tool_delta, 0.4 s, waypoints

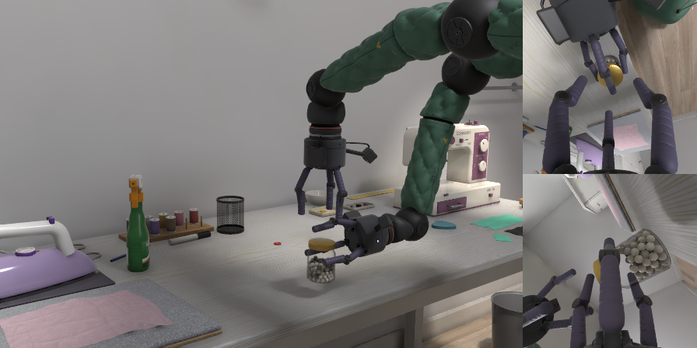R 117 347 1146, -88 9 -46, 8 100 4, 67. L 126 270 1151, 0 100 0, 61 0 -79, 75. Camera 455, 0 17 99, 100 0 0

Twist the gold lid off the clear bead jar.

R500500500500500500461 L498500554500500523494
